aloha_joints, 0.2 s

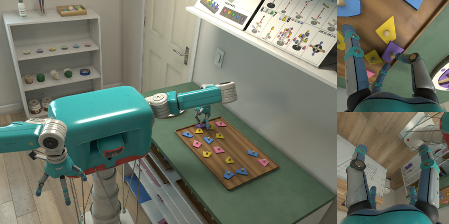R joints 115 78 -77 117 125 -98 -24, 341 -245 323, 0 0 -100, 0 100 0, 126, tips 0 -73 123, 72 0 123, 0 72 123, -72 0 123. L joints 97 80 119 112 81 59 94, -70 641 55, -1 0 -100, -18 -98 0, 21, tips 0 17 123, 90 0 114, 0 -17 123, -96 0 108. Torso joints 446. Base. Camera 1044 -318 1094, -69 44 -57, 48 87 9
[1.693, 1.390, 2.078, 1.948, 1.419, 1.037, 1.640, 0.17, 0.000, 0.017, 0.123, 0.090, 0.000, 0.114, 0.000, -0.017, 0.123, -0.096, 0.000, 0.108, 2.008, 1.355, -1.340, 2.048, 2.188, -1.704, -0.411, 1.00, 0.000, -0.073, 0.123, 0.072, 0.000, 0.123, 0.000, 0.072, 0.123, -0.072, 0.000, 0.123, 0.446, 0.000, 0.000, 0.000]

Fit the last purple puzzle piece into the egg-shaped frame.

[1.689, 1.400, 2.102, 1.944, 1.425, 1.016, 1.637, 0.17, 0.000, 0.017, 0.123, 0.094, 0.000, 0.110, 0.000, -0.018, 0.123, -0.096, 0.000, 0.108, 2.008, 1.354, -1.340, 2.048, 2.188, -1.704, -0.410, 1.00, 0.000, -0.073, 0.123, 0.072, 0.000, 0.123, 0.000, 0.072, 0.123, -0.072, 0.000, 0.123, 0.446, 0.000, 0.000, 0.000]
